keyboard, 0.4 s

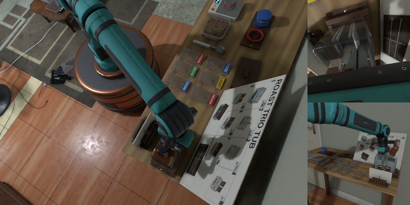R -61 782 137, -7 99 -12, 87 0 -49, 2. Camera 1640, -17 92 35, 98 18 0

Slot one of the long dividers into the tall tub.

> z11
